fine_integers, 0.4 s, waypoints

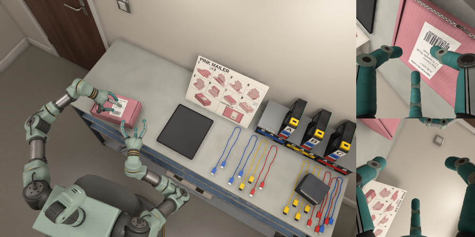R 525 30 185, 92 38 -9, 9 0 100, 104, tips 0 -60 147, 52 30 147, -52 30 147. L 620 196 131, 20 -53 -82, -78 43 -47, 52, tips 0 35 147, 29 -16 147, -29 -17 146. Base. Camera 84 -380 1492, 39 14 -91, 34 -94 0
52506,2954,18475,10810,15594,14660,10356,0,-5984,14700,5179,2985,14682,-5170,2990,14659,62000,19634,13054,13682,-25878,9078,5150,0,3519,14736,2856,-1633,14655,-2876,-1652,14642,0,0,0

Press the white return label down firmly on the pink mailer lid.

52351,2974,18518,10805,15592,14665,10379,0,-5938,14693,5153,2994,14670,-5159,3000,14649,60721,27090,18202,13664,-25872,9115,5117,0,3386,14646,2840,-1668,14608,-2824,-1676,14633,-11,1,-1
